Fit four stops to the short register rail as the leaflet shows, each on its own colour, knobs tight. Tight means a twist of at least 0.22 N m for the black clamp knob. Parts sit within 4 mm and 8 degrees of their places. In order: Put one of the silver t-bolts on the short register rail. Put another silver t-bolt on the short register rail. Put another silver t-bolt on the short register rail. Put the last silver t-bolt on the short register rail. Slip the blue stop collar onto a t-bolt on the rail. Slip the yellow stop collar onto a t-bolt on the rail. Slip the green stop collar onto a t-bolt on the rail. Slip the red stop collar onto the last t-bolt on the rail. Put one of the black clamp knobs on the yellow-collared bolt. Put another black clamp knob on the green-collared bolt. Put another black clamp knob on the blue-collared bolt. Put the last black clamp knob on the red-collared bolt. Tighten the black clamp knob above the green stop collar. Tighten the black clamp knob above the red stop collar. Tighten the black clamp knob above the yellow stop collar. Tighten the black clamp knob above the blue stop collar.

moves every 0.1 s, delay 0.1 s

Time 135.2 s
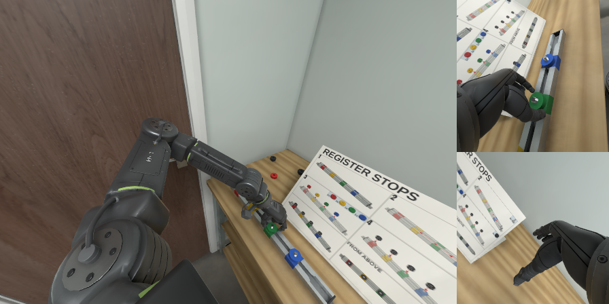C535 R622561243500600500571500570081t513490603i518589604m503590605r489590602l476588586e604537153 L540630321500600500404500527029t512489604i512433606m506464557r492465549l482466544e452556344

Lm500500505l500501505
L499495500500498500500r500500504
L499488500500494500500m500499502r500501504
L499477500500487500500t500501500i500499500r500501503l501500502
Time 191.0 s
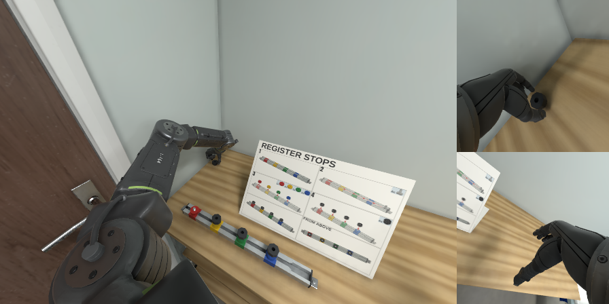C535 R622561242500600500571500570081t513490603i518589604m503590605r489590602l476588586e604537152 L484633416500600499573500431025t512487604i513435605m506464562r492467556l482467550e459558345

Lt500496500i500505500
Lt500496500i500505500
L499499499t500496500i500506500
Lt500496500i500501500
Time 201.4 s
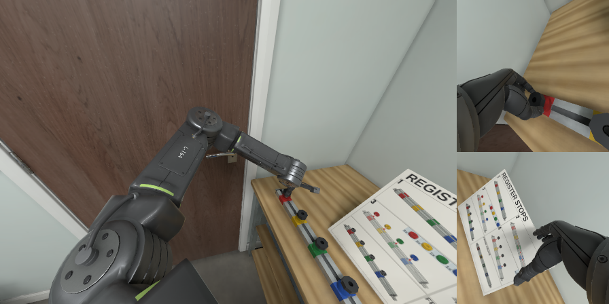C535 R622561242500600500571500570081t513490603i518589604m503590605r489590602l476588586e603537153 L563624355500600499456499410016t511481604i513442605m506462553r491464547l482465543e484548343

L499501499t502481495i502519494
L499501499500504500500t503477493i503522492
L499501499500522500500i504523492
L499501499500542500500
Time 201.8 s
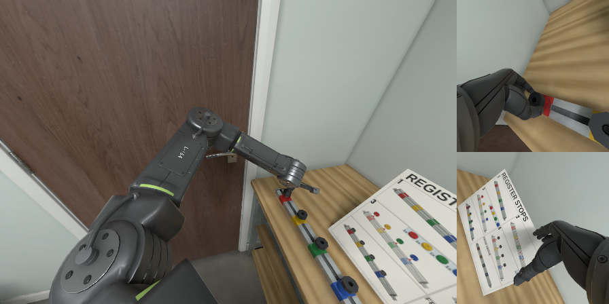C535 R622561242500600500571500570081t513490603i518589604m503590605r489590602l476588586e603537153 L563624355500600499450499413016t512481604i513442605m506462553r491464547l482465543e482548344

L498501499500557499500
L498501498500563499500
L498501499500560499500
L500501500500554498500e489518503
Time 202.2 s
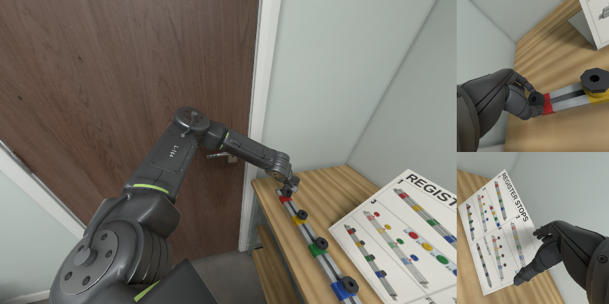C535 R622561242500600500571500570081t513490603i518589604m503590605r489590602l476588586e604537153 L563624354498600499407498464015t511480604i515442605m506462553r491464547l482465543e474548345

L500500500500551498500e488540504
L499501500500555499500
L498501499499557498500t503484496i501516495
L499500498498543498500t501495499i500505499
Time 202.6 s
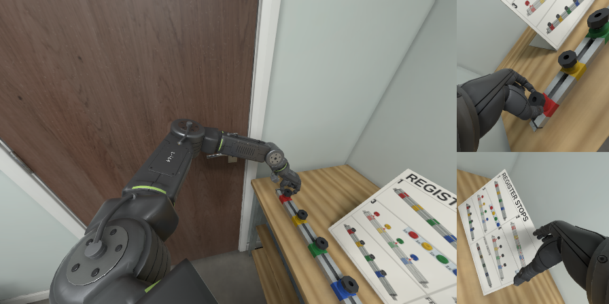C535 R622561243500600500571500570081t513490603i518589604m503590605r489590602l476588586e604537153 L563624354498600501401498516016t512480604i515442605m506462553r491464547l482465543e472557346

L499500498498525498500t499500500i500499500
Lt498501500i500499500
L499500498t499501500i501498500
Lt499502500i500498500
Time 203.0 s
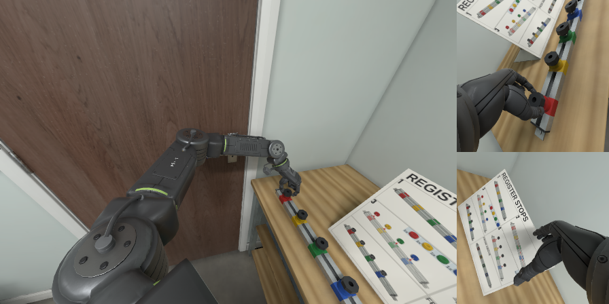C535 R622561242500600500571500570081t513490603i518589604m503590605r489590602l476588586e603537153 L563624354500600499411500545019t512483604i515440605m506462553r491464547l482465543e474564345

Lt500506500i500494500m500501502r500500501l500500501
Lt501507500i499493500m500501505r500501503l500501503
Lt501505500i499494500m500502506r500502506l501502503
Lt501502500i499497500m500501506r500500504l500501504
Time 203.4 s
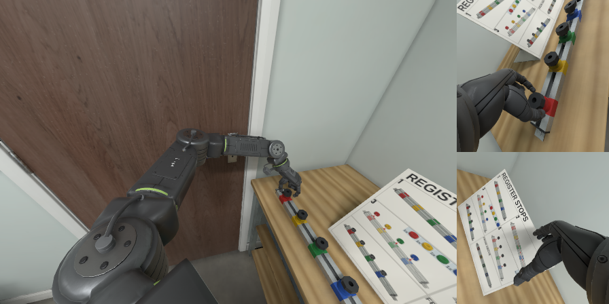C535 R622561242500600500571500570081t513490603i518589604m503590605r489590602l476588586e603537153 L563624354500600499411500545028t512489604i514434606m506463557r492465550l482466545e475564345

Ri499500500m500492500r500497501 Li499499500m500500505r500500502
Ri497500500m500471494r500480500l501490505 Lr500500502l500500503
Ri496500500m501453476r501451484l504464503 Li499500500
Ri496500500m502458464r502449462l506447484
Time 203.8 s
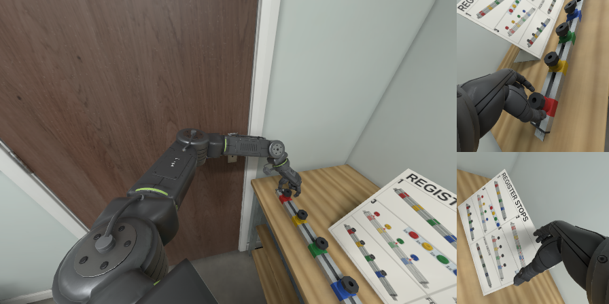C535 R622561242500600500571500570072t513490603i515589604m503560598r490566601l478574591e603537153 L563624354500600499411500545029t513490604i513433606m506463562r492466553l482467549e475564345

Rm502477467r502467457l505458462 Lr500500502l500500501
Rl502482463
Rm500498493l500498479
Rm500500496
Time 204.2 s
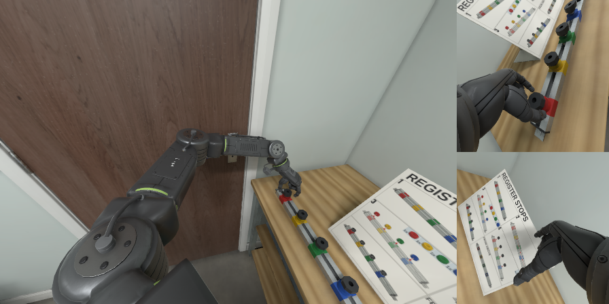C535 R622561242500600500571500570060t513489603i513588604m505537566r492533559l482533553e603537153 L563624354500600499411500545029t513490604i512433606m506463562r492466555l482467550e475564345

Rm500500497r500501497l500500497
R495500502501500502500r500501497
R488502508504501508500
R476504517508502516500
R464505526512505525500
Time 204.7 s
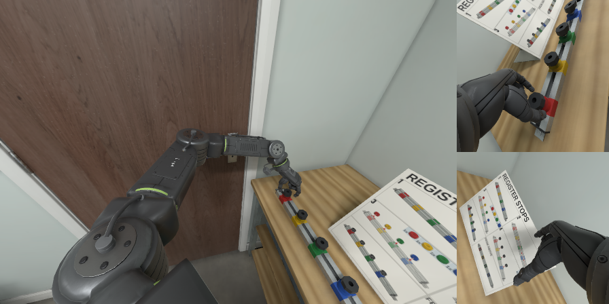C535 R620561244495600502572502570060t513489603i513588604m505537563r492534556l482533550e604537153 L563624354500600499411500545029t513490604i512433606m506463562r492466555l482467550e475564345

R451504534515508535500e504491511
R440501540517512546500e505490514
R431495544516517557500e506489517
R427486546514523569500e507490520
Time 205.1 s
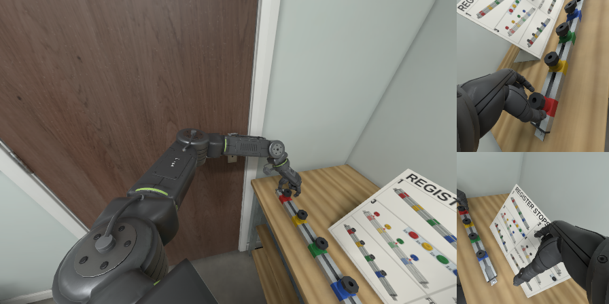C535 R605563254463591518574517566060t513489603i513588604m505537563r492534556l482533550e605534156 L563624354500600499411500545029t513490604i512433606m506463562r492466555l482467550e475564345

R429477548508530579500e508491523
R437469549501536589500e509493526
R451465551492541596500e511495530
R469468552483546602500e511497532
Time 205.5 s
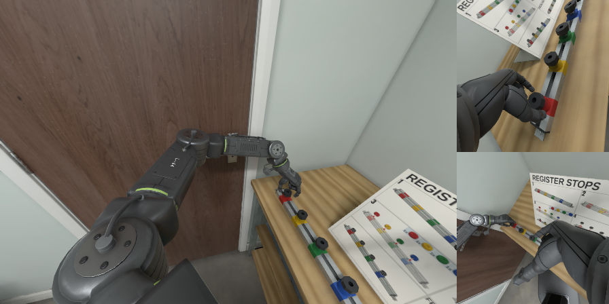C535 R580555272418532546554568549060t513489603i513588604m505537563r492534556l482533550e607531164 L563624354500600499411500545029t513490604i512433606m506463562r492466555l482467550e475564345

R488479552474548607500e511499534
R503497550465550609500e511501536
R512518545459551609500
R513540537454551606500
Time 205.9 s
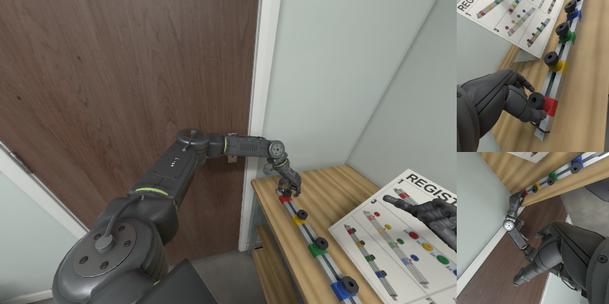C535 R574544291462467586463591518060t513489603i513588604m505537563r492534556l482533550e611529175 L563624354500600499411500545029t513490604i512433606m506463562r492466555l482467550e475564345

R508558525451551601500
R500570511450550594500
R491576497449550586500
R483575485451549575500
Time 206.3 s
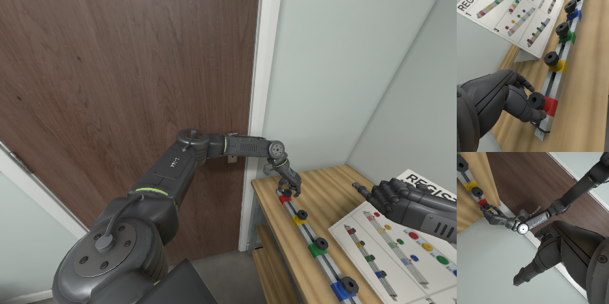C535 R580562302533523591406513531060t513489603i513588604m505537563r492534556l482533550e613531187 L563625354500600499411500545029t513490604i512433606m506463562r492466555l482467550e475564345

R477570476453547563500e501505532
R474560471457543551500
R474549469461538540500
R477537471467531530500
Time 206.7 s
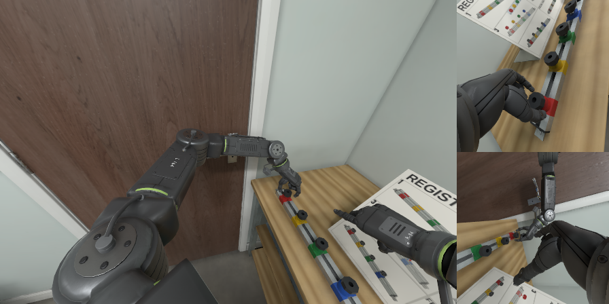C535 R573591293521592533450481585060t513489603i513588604m505537563r492534556l482533550e615534199 L563625354500600499411500545029t513490604i512433606m506463562r492466555l482467550e474564345

R481527476475524521500
R487517483483516513500
R493508490491509507500
hold
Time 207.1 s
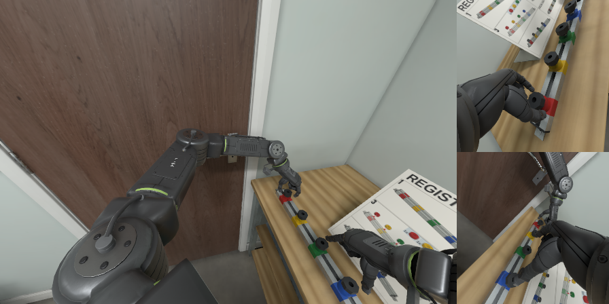C535 R566600285503600504477497597060t513489603i513588604m505537563r492534556l482533550e614534203 L563625354500600499411500545029t513490604i512433606m506463562r492466555l482467550e475564345

hold
hold
R501502503500494500500t500501500i500499500
R502506507500487500500t500506501i500493501
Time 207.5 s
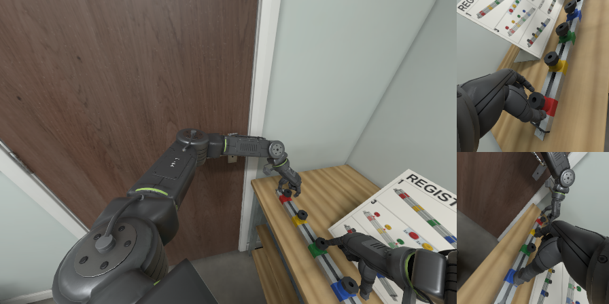C535 R566601284500600500480500598060t513489603i513587604m505537563r492534556l482533550e614534204 L563625354500600499411500545029t513490604i512433606m506463562r492466555l482467550e475564345

R505511514500476500500t500512501i500488501
R507515521500467500500t500515501i500490500
R509517526500461500500t500513500
R509519529501458500500t500505500i500494499
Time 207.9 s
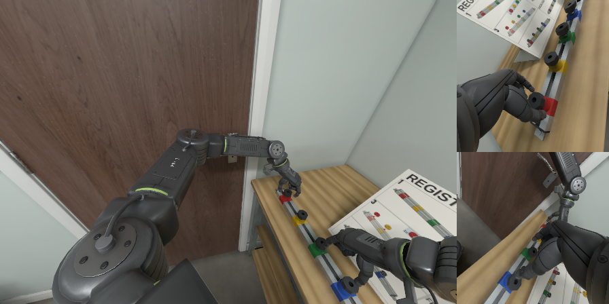C535 R567604288500600499458501591043t513501605i513575606m505537563r492534556l482533550e615537207 L563624354500600499411500545029t513490604i512433606m506463562r492466555l482467550e475564345

R509519529501456500500t500505500i500498500
R508519528501456501500i500497500
R507518526501457501500t500505500i500497500
R506517524501460501500t501513499i501488499m500500498r500500498l501500499e483532543
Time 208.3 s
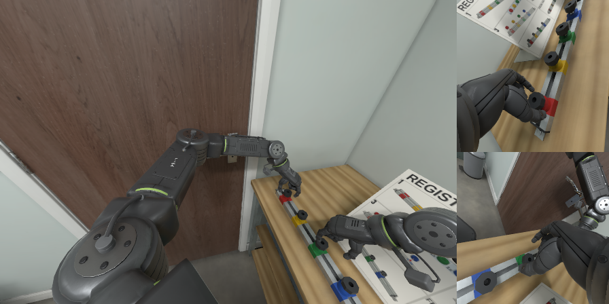C535 R570610298501600499420501560033t513508605i513571606m505537563r492534556l482533550e615552218 L563625354500600499411500545029t513490604i512433606m506463562r492466555l482467550e474564345

R505513519502468501500t500501500i500499500m500500499r500501500l501500500
R504509513501478500500r500500501
R503505507501487500500t499494500m500500501r500500501l500500501
R501502503501493499500
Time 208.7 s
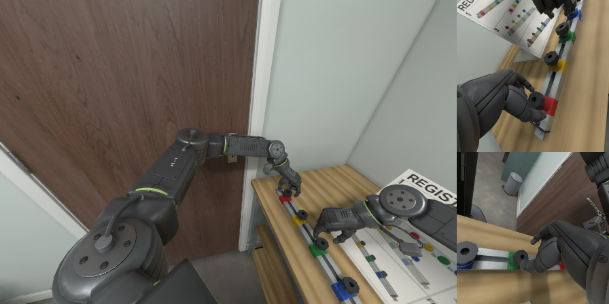C535 R573616305499600499403500522028t513512604i513567606m505537562r492534556l482533550e609561231 L563624353500600499411500545029t513490604i512433606m506463562r492466555l482467550e474564345

hold
hold
hold
R500500499500500500500
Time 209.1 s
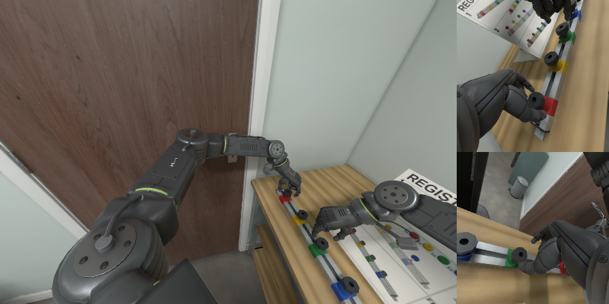C535 R573616306500600500402500518030t513510604i513568606m505537562r492534556l482533550e608561232 L563624353500600499411500545029t513490604i512433606m506463562r492466555l482467550e474564345

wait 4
R500499498
R501499498
hold
hold
hold
R499503497499496495500 L500499499502478505500i500499500
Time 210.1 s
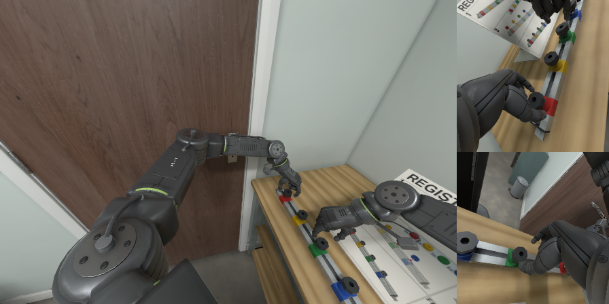C535 R573616306500600500402500518030t513510604i513568606m505537562r492534556l482533550e608561232 L563624353500600499411500545029t513490604i512433606m506463562r492466555l482467550e474564345

R498508496499492490500t500501500 L501500499503456510500
R497513496499487486500 L502499499502440514500
R497516497499483485500 L502498499500434514500
R498517497499483489500 L502497500498431510500
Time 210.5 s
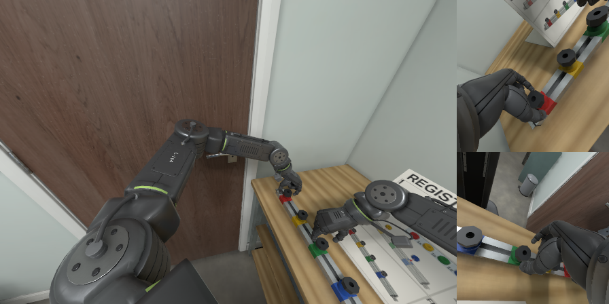C535 R573620305513599499401513506029t513511604i513568606m505537562r492534556l482533550e606560236 L563625354486599497402486489030t513490604i512432605m506463562r492466555l482467550e476554345

R499515498500486494500 L501498501499429505500
R499510498500491498500 L500498501500429502500e523487495
L499498501501429501500
L499498501501429500500e533494492
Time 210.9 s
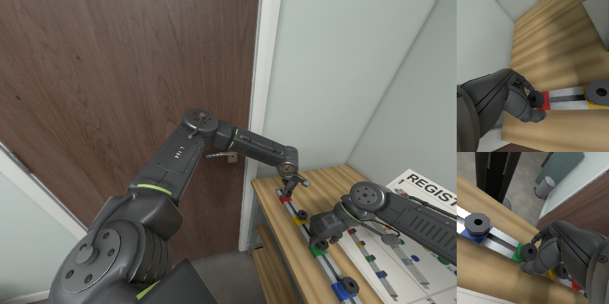C535 R573624305518598501402518493029t513511604i513568606m505537562r492534556l482533550e604562239 L563625354489598484441480422030t513490604i512432605m506463562r492466555l482467550e483549343

L498499500501429500500
L498499499500429501500e541492486
Rt500502500i500498499 L497499498500431501500t500498500i500502500e544487482
R500499499t500508500i500493499e499496501 L498498498500450501500t500492500i500508500
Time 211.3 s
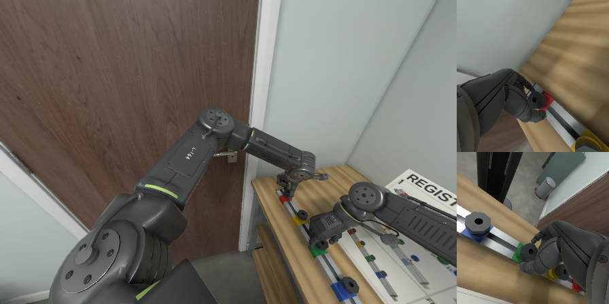C535 R573624305518598501402518492029t513511604i513568605m505537562r492534556l482533550e604562239 L563625354504598480517480404029t513489604i512432606m506463562r492466555l482467550e495546339

R500499499500501499500t500512500i500488500e499492502 Lt500488500i500512500
R500499499500502499500t500508500i500491500e499491502 Lt500489500i500511500
Rt501507499i501493499m500500499r500500499l500500499e499494502 L499499499500499501500t500493499i501508499
R499499499500502500500t502519494i503481494m500500497r500500497l500500498 L499500499t502482495i503519494m500500498r500500498l501500498
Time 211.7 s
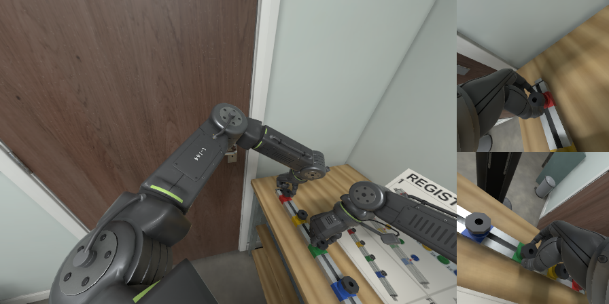C535 R573624305519598501402519494019t513517605i513561606m505537562r492534556l482533550e604559239 L563624354508598482539480410017t513481605i512440606m506463562r492466555l482467550e499544337

R500500499501505500500t503531488i504471488 L500500499500505500500t503471489i505530487m500500497
R500500499501521500500i504470488m500500497l501500498 L500500499500521500500t503470488r500500498
R501500500500541500500t503531487i503468486m500500497r500500498l501501498 L501499498500541500500t503467486i505532485m500500497r500500498l501500498e482496506
R501500500500557500500t505531488r500500498 L501500498500557500500t503467486r500500498
